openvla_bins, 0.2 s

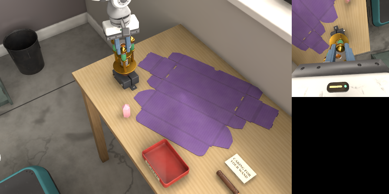R -80 -168 1063, 1 62 79, -94 28 -20, 23. Camera 926, -1 -62 -78

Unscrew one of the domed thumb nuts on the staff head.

128 128 128 126 75 60 40
